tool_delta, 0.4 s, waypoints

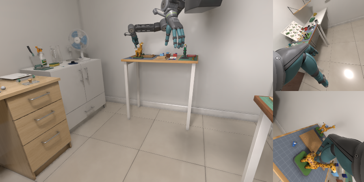R -5 113 1786, 25 97 -4, 11 1 99, 2, tips 15 34 125, 16 57 126, 7 44 67, -10 42 60. L 182 45 820, -7 100 4, -26 -6 96, 96, tips 15 12 123, 21 -106 124, 4 -106 125, -13 -107 122. Base. Camera 1063, -1 34 94, 100 3 0

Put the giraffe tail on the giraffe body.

R505497512501500506498t501507498i501493498m499500499r500500500 L499500500500500500500 B500500500
